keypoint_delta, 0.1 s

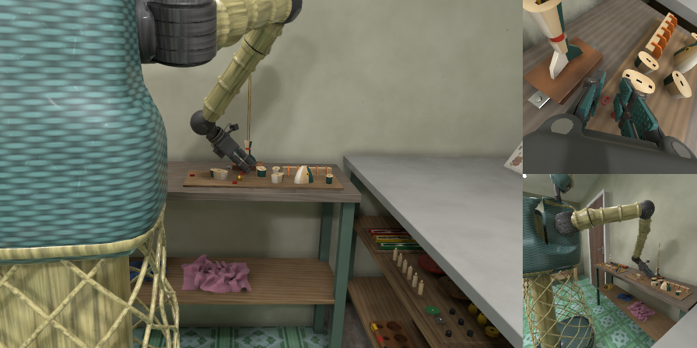R -41 423 1593, 65 70 30, 41 0 -91, 26. Base. Camera 463, 1 28 96, 100 -3 0

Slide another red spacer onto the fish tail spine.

R500501500512499477490499524 B500500500
